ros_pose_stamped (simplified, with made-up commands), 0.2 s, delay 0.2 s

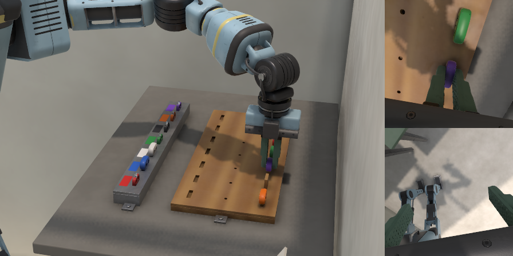R 331 -320 332, 0 0 -100, 0 -100 0, 110. L 576 515 45, -1 0 -100, 84 55 0, 12. Base. Camera 1327 -462 720, -64 63 -44, 70 72 1
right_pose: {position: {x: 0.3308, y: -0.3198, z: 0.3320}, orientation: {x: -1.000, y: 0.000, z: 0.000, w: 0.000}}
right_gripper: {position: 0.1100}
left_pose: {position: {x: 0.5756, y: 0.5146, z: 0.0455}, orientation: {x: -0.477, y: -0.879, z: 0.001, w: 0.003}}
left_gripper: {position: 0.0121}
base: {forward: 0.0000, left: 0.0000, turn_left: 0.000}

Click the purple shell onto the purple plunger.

right_pose: {position: {x: 0.3307, y: -0.3199, z: 0.3320}, orientation: {x: -1.000, y: 0.000, z: 0.000, w: 0.000}}
left_pose: {position: {x: 0.5601, y: 0.5177, z: 0.0772}, orientation: {x: -0.476, y: -0.879, z: 0.001, w: 0.003}}
left_gripper: {position: 0.0001}
